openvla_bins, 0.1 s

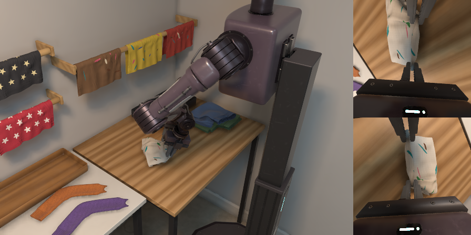R -57 105 1612, -30 89 34, -92 -17 -35, 8. L -33 167 1518, -35 75 56, 92 17 35, 9. Base. Camera 1822, 3 -84 -54

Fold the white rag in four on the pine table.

136 132 133 128 127 129 15 136 132 133 127 127 129 16 128 128 128
